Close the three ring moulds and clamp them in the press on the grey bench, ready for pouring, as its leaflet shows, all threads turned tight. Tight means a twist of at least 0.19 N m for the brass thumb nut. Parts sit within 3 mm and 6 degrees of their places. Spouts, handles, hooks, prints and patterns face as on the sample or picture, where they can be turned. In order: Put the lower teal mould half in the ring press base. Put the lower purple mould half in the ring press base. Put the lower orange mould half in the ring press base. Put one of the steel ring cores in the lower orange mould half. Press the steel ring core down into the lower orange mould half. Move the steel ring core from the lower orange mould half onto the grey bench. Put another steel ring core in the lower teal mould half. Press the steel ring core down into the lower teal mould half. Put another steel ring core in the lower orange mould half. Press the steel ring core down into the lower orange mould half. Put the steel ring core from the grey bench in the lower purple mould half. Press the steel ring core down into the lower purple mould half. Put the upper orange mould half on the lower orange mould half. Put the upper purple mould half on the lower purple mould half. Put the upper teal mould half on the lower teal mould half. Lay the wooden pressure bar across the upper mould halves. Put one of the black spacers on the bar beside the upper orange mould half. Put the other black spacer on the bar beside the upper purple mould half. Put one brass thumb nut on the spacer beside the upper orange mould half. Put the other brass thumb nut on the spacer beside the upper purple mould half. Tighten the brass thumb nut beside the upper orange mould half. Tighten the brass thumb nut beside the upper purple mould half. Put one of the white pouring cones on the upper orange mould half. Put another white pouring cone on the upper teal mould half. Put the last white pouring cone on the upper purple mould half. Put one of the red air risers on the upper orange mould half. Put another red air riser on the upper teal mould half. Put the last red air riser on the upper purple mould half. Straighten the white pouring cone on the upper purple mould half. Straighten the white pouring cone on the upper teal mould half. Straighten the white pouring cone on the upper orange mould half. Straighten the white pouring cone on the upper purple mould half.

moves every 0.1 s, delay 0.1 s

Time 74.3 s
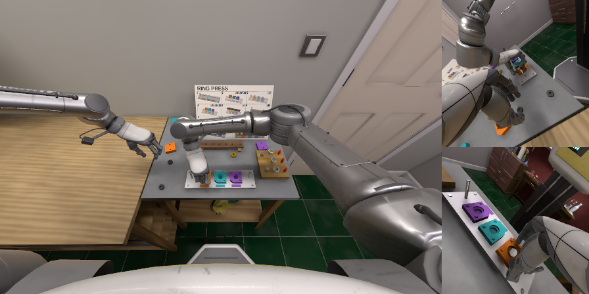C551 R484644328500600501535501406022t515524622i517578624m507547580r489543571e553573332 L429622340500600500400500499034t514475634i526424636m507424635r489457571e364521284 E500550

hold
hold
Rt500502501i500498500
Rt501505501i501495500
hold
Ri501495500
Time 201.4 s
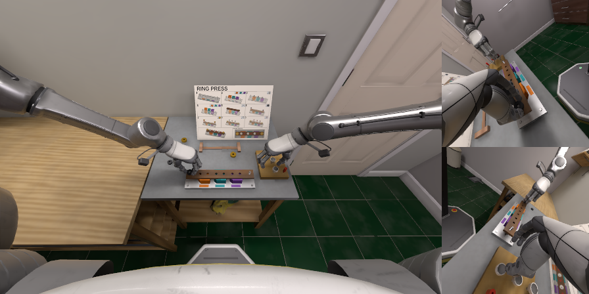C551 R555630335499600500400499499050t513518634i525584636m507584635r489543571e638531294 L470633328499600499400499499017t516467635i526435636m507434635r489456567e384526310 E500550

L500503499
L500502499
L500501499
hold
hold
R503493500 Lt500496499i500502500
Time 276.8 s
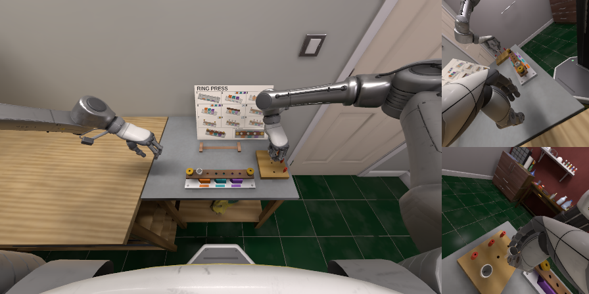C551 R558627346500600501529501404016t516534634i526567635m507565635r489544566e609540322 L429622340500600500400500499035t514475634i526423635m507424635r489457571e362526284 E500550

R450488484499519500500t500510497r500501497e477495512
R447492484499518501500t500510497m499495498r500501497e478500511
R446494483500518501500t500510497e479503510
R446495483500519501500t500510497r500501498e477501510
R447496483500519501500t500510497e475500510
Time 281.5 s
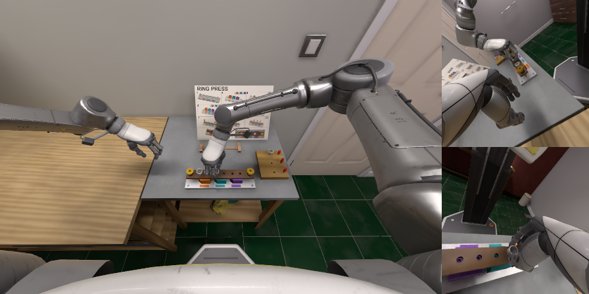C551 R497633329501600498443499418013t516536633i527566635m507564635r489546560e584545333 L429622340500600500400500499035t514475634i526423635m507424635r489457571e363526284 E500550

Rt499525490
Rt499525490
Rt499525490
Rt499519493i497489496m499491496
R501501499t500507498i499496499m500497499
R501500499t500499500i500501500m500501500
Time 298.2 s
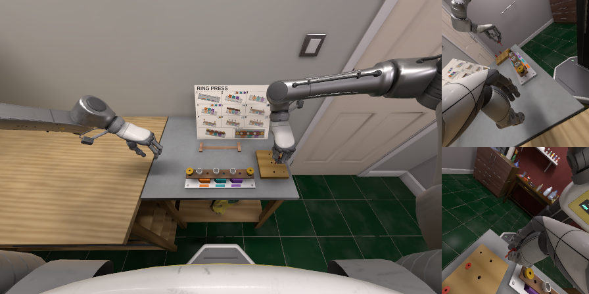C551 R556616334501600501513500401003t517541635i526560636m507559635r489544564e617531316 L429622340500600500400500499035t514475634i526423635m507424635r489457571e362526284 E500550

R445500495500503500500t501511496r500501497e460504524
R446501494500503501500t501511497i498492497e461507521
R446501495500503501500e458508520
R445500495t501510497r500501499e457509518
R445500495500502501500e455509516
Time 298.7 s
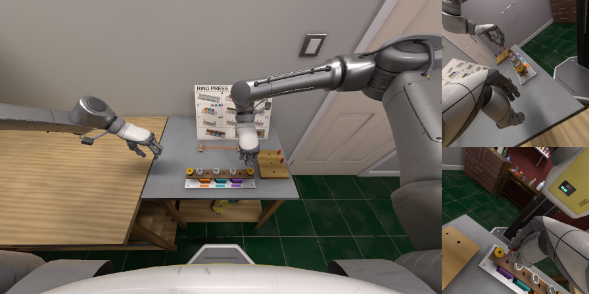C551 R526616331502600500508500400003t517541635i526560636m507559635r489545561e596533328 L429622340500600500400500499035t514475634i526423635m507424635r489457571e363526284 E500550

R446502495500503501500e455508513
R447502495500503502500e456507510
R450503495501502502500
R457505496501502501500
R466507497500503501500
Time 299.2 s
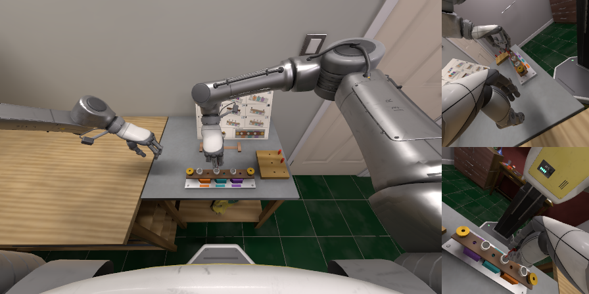C551 R497617329502600500505500400003t517541635i526560636m507559635r489546560e572536334 L429622340500600500400500499035t514475634i526423635m507424635r489457571e363525284 E500550

R479510498500503501500e480511502
R491511499501502501500e489507501
R497507499
hold
hold
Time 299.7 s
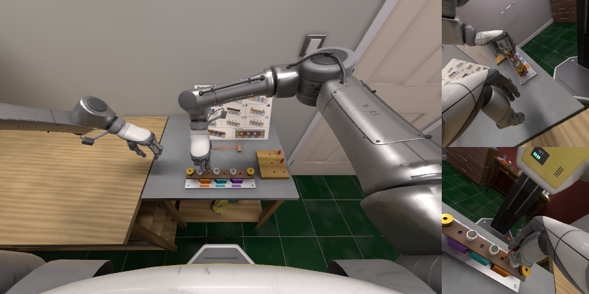C551 R489622328501600500501500400003t517541635i526560636m507559635r489546560e562540335 L429622340500600500400500499035t514475634i526423635m507424635r489457571e363526284 E500550

hold
R502504499499501500500
R502509500498501499500
R501511500498500499500
R501510499498500499500
R501509499
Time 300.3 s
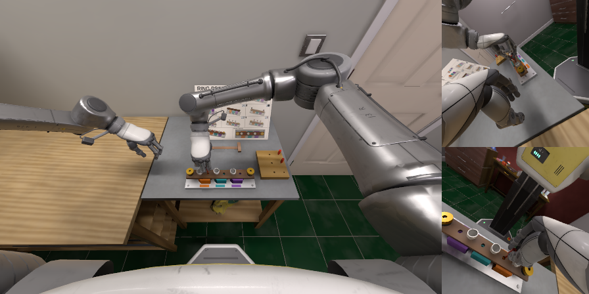C551 R489625329502600498500498400003t517541635i526560636m507559635r489546560e561544335 L429622340500600500400500499035t514475634i526423635m507424635r489457571e363526284 E500550

R501507499
R501505499
R501504499
R501504499
R501504498
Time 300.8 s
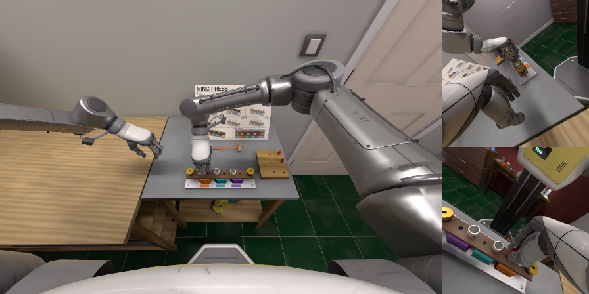C551 R489629329503600497500497400003t517541635i526560636m507559635r489546560e561547336 L429622340500600500400500499035t514475634i526423635m507424635r489457571e363526284 E500550

Rt501511496
R501502499
Rt501511497
hold
R501500499
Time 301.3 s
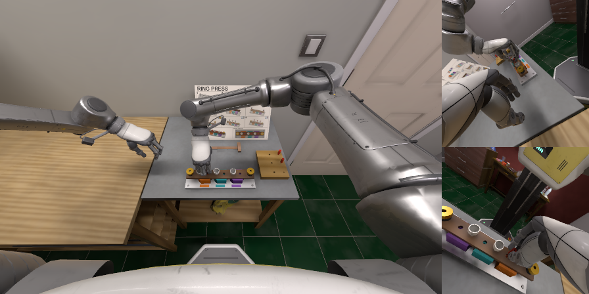C551 R489630329503600497500497400002t517541634i526560636m507559635r489546560e561548336 L429622340500600500400500499035t514475634i526423635m507424635r489457571e363526284 E500550

R501497499e497497501
R501494499e497494500
R501491499t501510497i499494498m500497499
R501487498t501511497i499493498
R501484498t501511496
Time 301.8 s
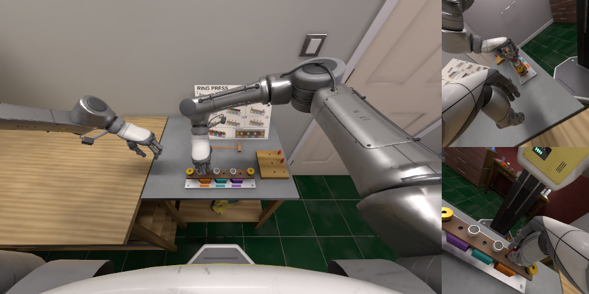C551 R489628329503600497500497400003t517541635i526560636m507559635r489546560e561545335 L429622340500600500400500499035t514475634i526423635m507424635r489457571e363525283 E500550

R501482499t501508498i498494498m499497499
R501488500t501507498r500500501
R501496499t501507498
Rm500498499
hold
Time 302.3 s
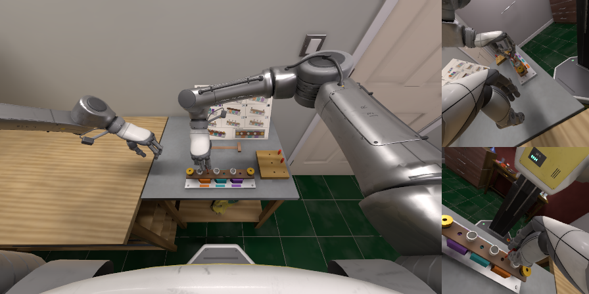C551 R489622329503600497500497400003t517540635i526560636m506559636r489546561e562542335 L429622340500600500400500499035t514475634i526423635m507424635r489457571e363525284 E500550

hold
R501504498501500499500t501509497
R501509498502500499500
R500511498502500499500
R500510498502500499500e493502500
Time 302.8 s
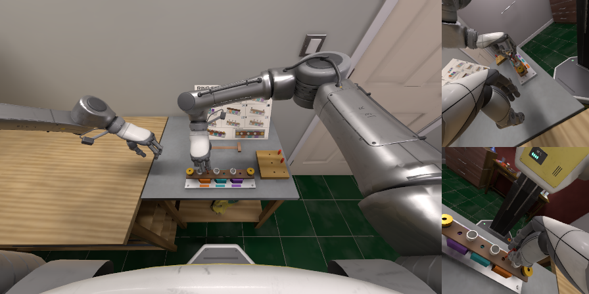C551 R489624328504600498500498400003t517541635i526560636m506559636r489546561e561543335 L429622340500600500400500499035t514475634i526423635m507424635r489457571e363525284 E500550

R501508499e496504500
R501507499e496504500
R501506498t500508498e497505500
R501504499
R501504499
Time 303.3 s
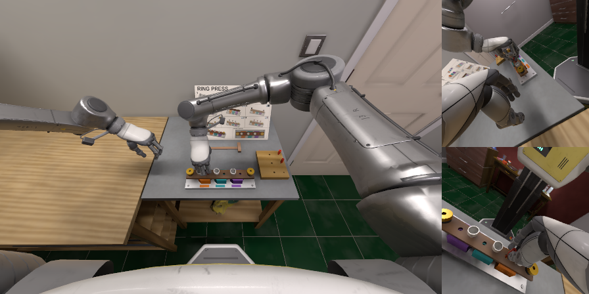C551 R489629328505600500500500400003t517541635i526560636m506559636r489546561e559545335 L429622340500600500400500499035t514475634i526423635m507424635r489457571e363526284 E500550

R501504499t500509497i499493497
R501503499t501510497m500497499
Rt501511496i498493497
Rt500511497r500500499
Rt500510497
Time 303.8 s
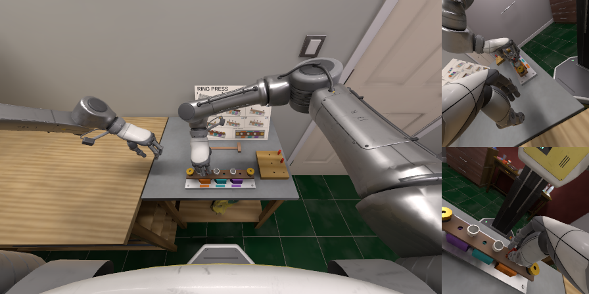C551 R489630328505600500500500400002t517541635i526560636m507559635r489546561e559546336 L429622340500600500400500499035t514475634i526423635m507424635r489457571e363526284 E500550

Rt500510497i498492497m500497498
R501498499t500510496
R501494500t500510497
R502494500t500510497
R502496499t500510497
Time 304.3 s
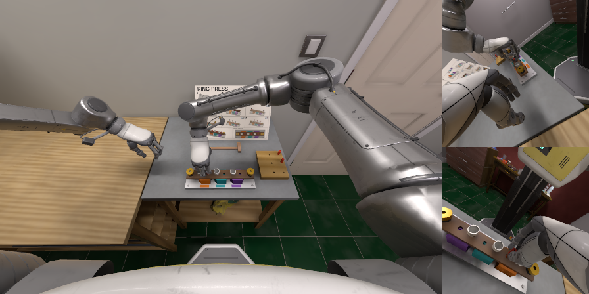C551 R489630328505600500500500400002t517541634i526560636m507559635r489546560e559545335 L429622340500600500400500499035t514475634i526423635m507424635r489457571e363526284 E500550

R502500498t500511497m500497499
R501503498t500511497
R501504499t500511497
R501504499t500510497
R501504499t500510497
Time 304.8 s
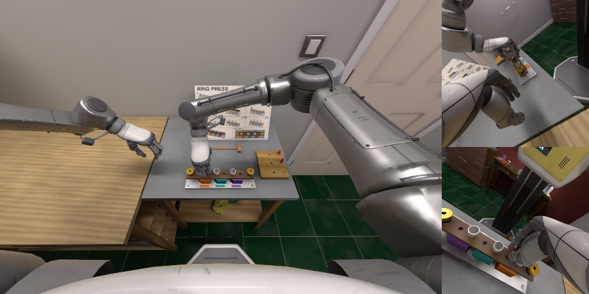C551 R489630328505600500500500400002t517541635i526560636m507559635r489546560e560546336 L429622340500600500400500499035t514475634i526423635m507424635r489457571e363526284 E500550

Rt500510497
Rt500511496
Rt500511496i499493498
Rt500511496
R502499499t500510497
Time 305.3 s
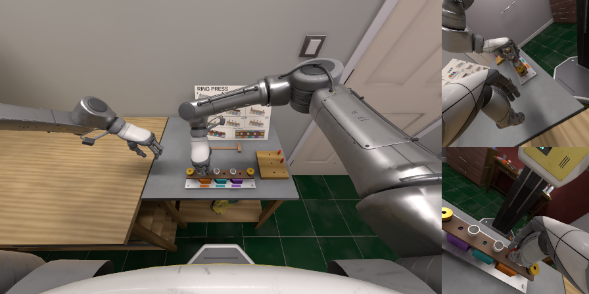C551 R489630328505600500500500400002t517541634i526560636m507559635r489546560e560546336 L429622340500600500400500499035t514475634i526423635m507424635r489457571e363526284 E500550

R502496499t500510497
R500496499t500510497
R499498499t500507498i498494498m500498499
R499500499t500507498r500500501
R500503499t500507498
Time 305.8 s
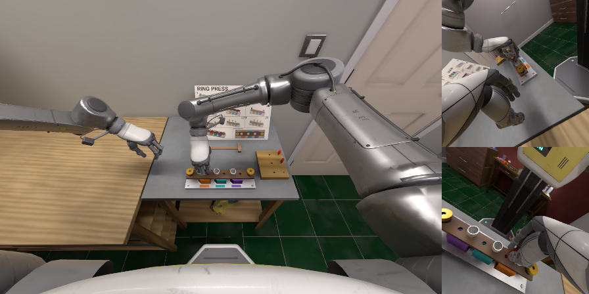C551 R488629328505600500500500400002t517541635i526560636m507559635r489546560e560545335 L429622340500600500400500499035t514475634i526423635m507424635r489457571e363526284 E500550

R501504499t500508498
R502504500t500508498r500500501
Rt500509497
R501502499t500510497i498493498
Rt500511496i498493497m500497499r500500499
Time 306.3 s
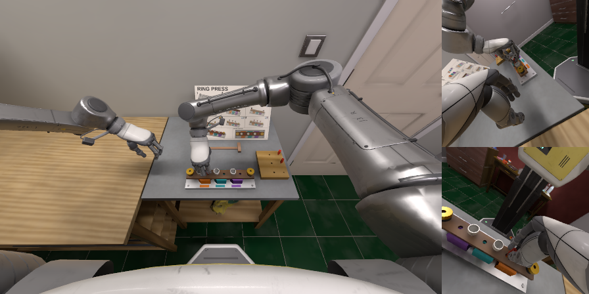C551 R488630329505600500500500400002t517541635i526559636m507559635r489546562e559547336 L429622340500600500400500499035t514475634i526423635m507424635r489457571e363526284 E500550

R501502499t500510497
Rt500510497
R502498499t500510497e498498500
R502494499t500510497e499496500
R502494498t500509497m500498499e500497500
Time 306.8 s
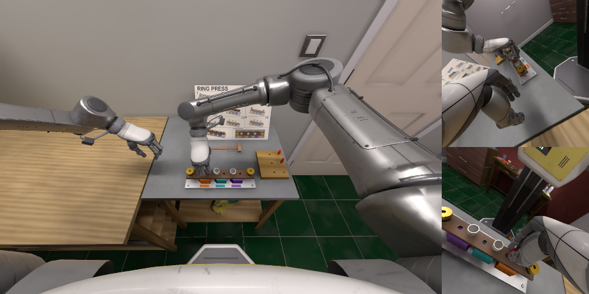C551 R488629328505600500500500400002t517541635i526559636m507559635r489546561e559545336 L429622340500600500400500499035t514475634i526423635m507424635r489457571e363525284 E500550

R502496497t500508497i498494498
R502500497t500508497
R501503498t500508498r500500501
R500504499t500508498m500499500
R501504499t500508498
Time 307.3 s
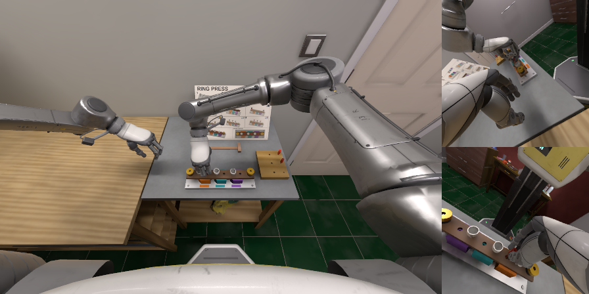C551 R489630328505600500500500400003t517541634i526560636m507559635r489546561e560545336 L429622340500600500400500499035t514475634i526423635m507424635r489457571e363526284 E500550

R501504499t500509498m500498500
Rt500510497i499493498m500498499
Rt500511497m500497499r500500499
Rt500511497
Rt500510497
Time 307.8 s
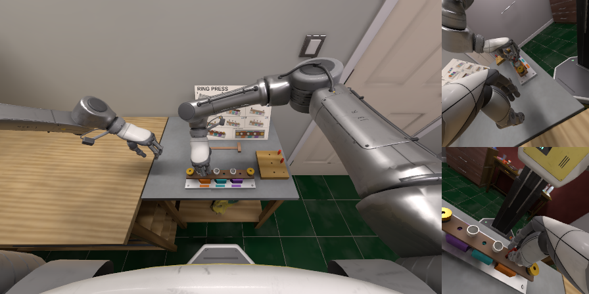C551 R489630328505600500500500400002t517541635i527559636m507559635r489546561e559546336 L429622340500600500400500499035t514475634i526423635m507424635r489457571e363526284 E500550

R502499499t500510497
R502496499t500510496i498493497
R501496500t500510496
R501497501t500507498i498494498m500498499
R501500501t500507498
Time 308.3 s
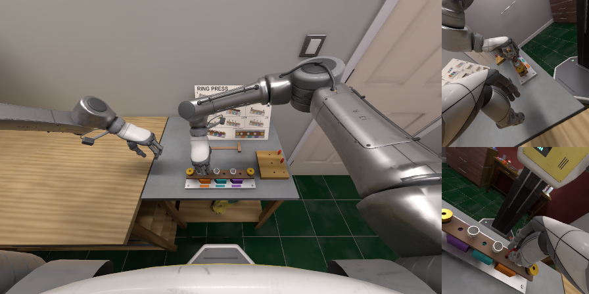C551 R489629328505600500500500400002t517541634i527559636m507559636r489546561e560545335 L429622340500600500400500499035t514475634i526423635m507424635r489457571e363526284 E500550

R501503500t500507498r500500501
R501505499t500508498
R501504499t500508498
R501504499t500509497
Rt500510497i498493497m499498499
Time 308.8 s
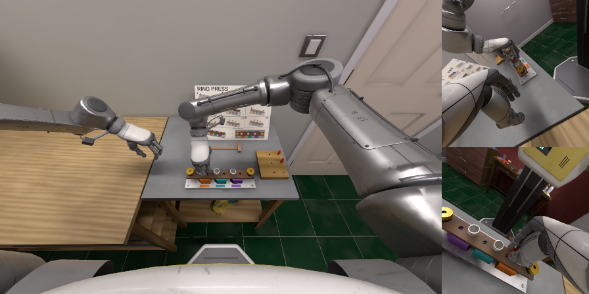C551 R489630329505600500500500400002t517541635i526559636m507559635r489546561e559546336 L429622340500600500400500499035t514475634i526423635m507424635r489457571e363526284 E500550

Rt501511497m499497499r500500499
Rt500510497
R502502499t500510497m500497499
R502499499t500510497
R501496499t500510497
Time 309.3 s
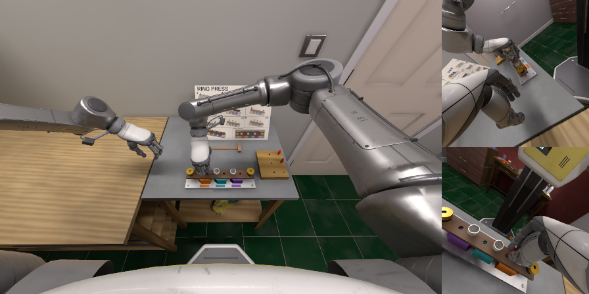C551 R489630329505600500500500400002t517541635i526560636m506559635r489546561e559546336 L429622340500600500400500499035t514475634i526423635m507424635r489457571e363526284 E500550

R500496498t500510497
R500497497t500510497
R500500497t500510497e496499500
R501503498t500510497
R501504499t500510497
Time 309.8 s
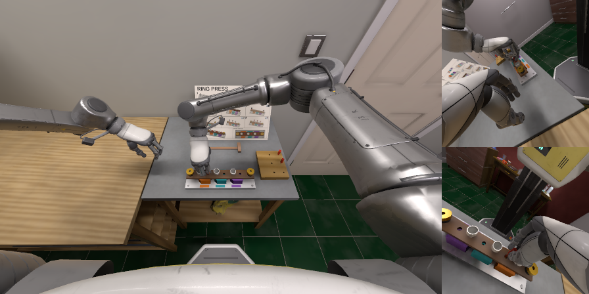C551 R488630328505600500500500400002t517541635i526560636m506559635r489546561e559546336 L429622340500600500400500499035t514475634i526423635m507424635r489457571e363526284 E500550

R501504499t500510497
R501504499t500510496
Rt500510496m500498499
Rt500510496
Rt500510497
R502502500t500510497
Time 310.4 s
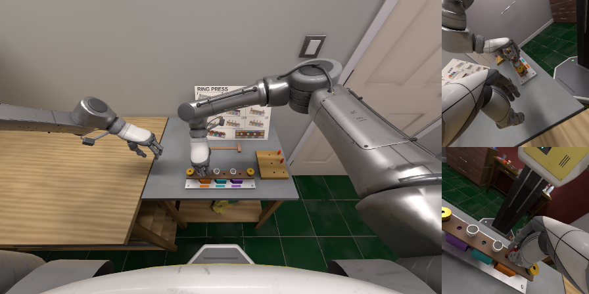C551 R488630328505600500500500400002t517541634i526559635m506558635r489546561e559546336 L429623340500600500400500499035t514475634i526423635m507424635r489457571e363526284 E500550

R502499500t500510497
R502495500t500511497
R502492500t500511497
R501489499t500511497
R501485498t500511497
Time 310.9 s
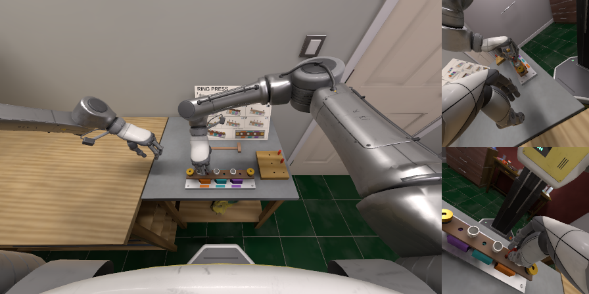C551 R489628328505600500500500400002t517541634i526559635m506559635r489546561e560545335 L429622340500600500400500499035t514475634i526423635m507424635r489457571e363526284 E500550

R501482498t500510496e498489500
R501487499t500510496
Rt500510496
Rt500510497
Rt500510497
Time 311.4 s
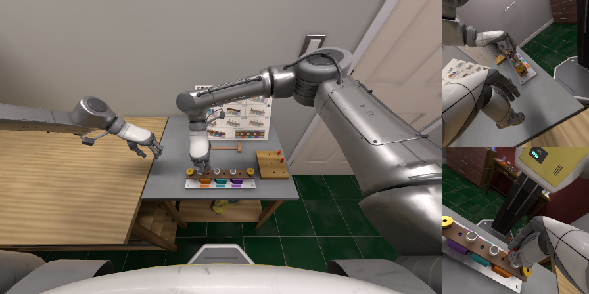C551 R489622328505600500500500400002t517541634i526559635m506559635r489546561e560541335 L429622340500600500400500499035t514475634i526423635m507424635r489457571e363526284 E500550

R501500499t500510497
R501504500498500502500t500510497
R502508501496500503500t500510497
R503510501496500503500t500510497i498492497
R502511500496500503500t500510497
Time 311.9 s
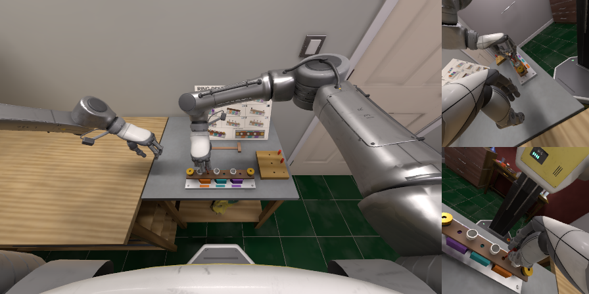C551 R489625329502600496500496400002t517541634i526559635m506559635r489546561e561543336 L429622340500600500400500499035t514475634i526423635m507424635r489457571e363526284 E500550

R501509500t500510497
R501507499499500501500t500510497
R501505499t500510497
R501504499t500510497
R501504499t500510497
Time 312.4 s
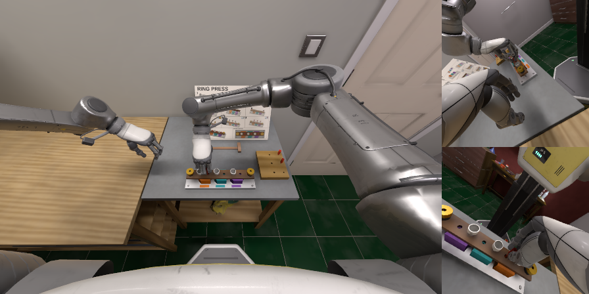C551 R489629329500600493500493400002t517541634i526559635m506559635r489546561e562549336 L429622340500600500400500499035t514475634i526423635m507424635r489457571e363526284 E500550

R501504499t500510497
R501503499t500510497
Rt499510497
Rt499510497
Rt499510497
Rt499510497
R501499498t499510497
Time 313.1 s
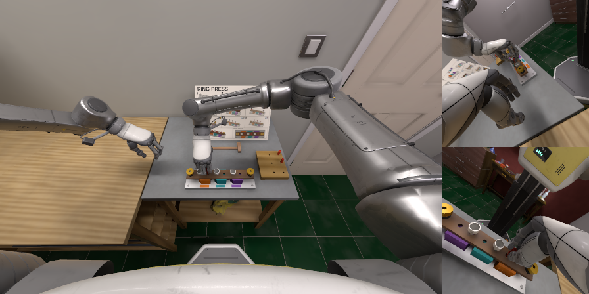C551 R489631329500600493500493400002t517541634i526559635m506559635r489546561e562550336 L429622340500600500400500499035t514475634i526423635m507424635r489457571e363526284 E500550

R501495498t499510497e496496500
R502494499t499511497
R502495499t499511496
R502498499t499511496
R502502499t499510496
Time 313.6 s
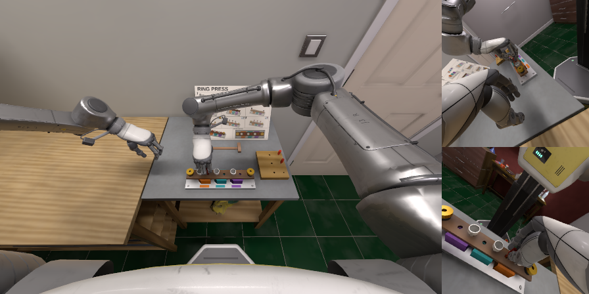C551 R489629329500600493500493400002t517541634i526559635m506559635r489546561e562548335 L429622340500600500400500499035t514475634i526423635m507424635r489457571e363526284 E500550

R501504499t499510497
R501504499t499510497
R501504499t499510497
Rt499510497
Rt499510497
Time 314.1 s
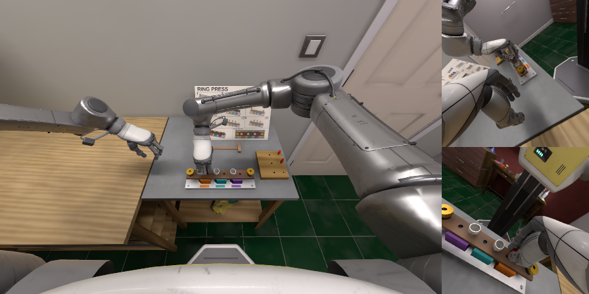C551 R489630329500600493500493400002t517541634i526559635m506559635r489546561e562549336 L429622340500600500400500499035t514475634i526423635m507424635r489457571e363526284 E500550

Rt499510497
Rt499510497m500498500
R501500499t499510497
R501496499t499510497
R501495499t499511496
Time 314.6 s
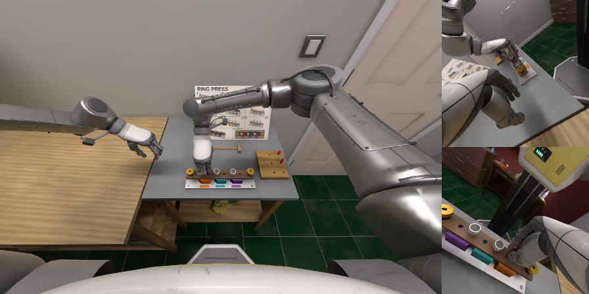C551 R489630329500600493500493400002t517541634i526559635m506559635r489546561e562549336 L429623340500600500400500499035t514475634i526423635m507424635r489457571e363526284 E500550

R500496499t499511497
R499499499t499511497
R500502499t499510497
R501504499t499511497
R501505499t499511497
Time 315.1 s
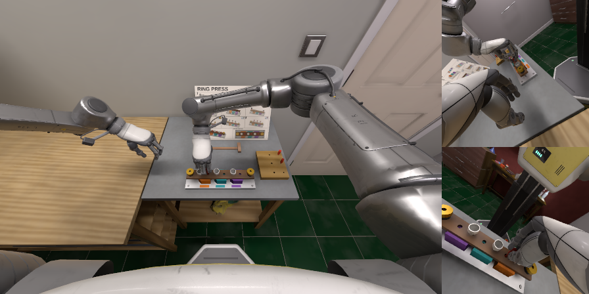C551 R489630329500600493500493400002t517541635i526559635m506559636r489546561e562549336 L429622340500600500400500499035t514475634i526423635m507424635r489457571e363526284 E500550

R501504499t499511497
Rt499510496
Rt499510496
Rt499510496
Rt499510497
R501500499t499510497
R501496499t499510497
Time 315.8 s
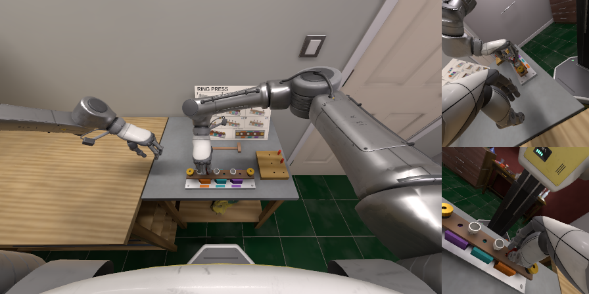C551 R489631329500600493500493400002t517541634i526559635m506559635r489546561e561550336 L429623340500600500400500499035t514475634i526423635m507424635r489457571e363526284 E500550

R501494498t499511497
R502494497t499511497
R502496497t499511497
R502501498t499511496m500497498e496499500
R501504499t499511496
